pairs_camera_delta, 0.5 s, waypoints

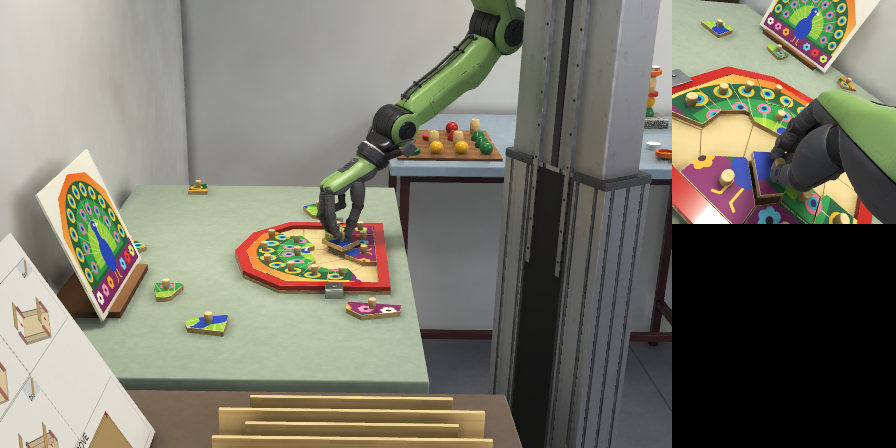R 12 13 1674, -2 98 19, -96 4 -28, 4, tips 15 38 125, 24 58 126, 7 56 125, -11 42 57. Base. Camera 1404, 1 -94 -34

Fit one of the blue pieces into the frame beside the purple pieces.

position x=+2 y=+9 z=+5 rotation rx=+0.4 ry=-0.1 rz=-0.3 grip=-4 thumb thumb_x=+1 thumb_y=+8 thumb_z=-2 index index_x=-1 index_y=-6 index_z=-2 middle middle_x=+0 middle_y=-2 middle_z=-1 ring ring_x=+0 ring_y=+0 ring_z=+0 | base forward=+0 left=+0 turn_left=+0.0
